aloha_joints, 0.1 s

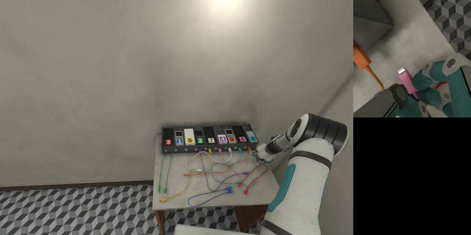R joints 27 58 88 -152 -22 -59, 653 -252 35, 30 4 -95, -95 -12 -30, 22, tips 0 28 100, 12 -3 132, 9 12 129, -9 12 129, -13 -3 132. Torso joints 790. Base. Camera 25 194 922, 72 8 -69, 11 -99 0
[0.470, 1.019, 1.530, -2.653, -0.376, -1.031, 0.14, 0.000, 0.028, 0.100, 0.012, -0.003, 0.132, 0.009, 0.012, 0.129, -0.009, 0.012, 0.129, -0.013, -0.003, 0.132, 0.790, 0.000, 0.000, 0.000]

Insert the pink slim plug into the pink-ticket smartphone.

[0.470, 1.019, 1.530, -2.653, -0.376, -1.031, 0.03, 0.000, 0.028, 0.099, 0.005, -0.002, 0.127, 0.005, 0.007, 0.126, -0.006, 0.008, 0.126, -0.006, -0.002, 0.127, 0.790, 0.000, 0.000, 0.000]
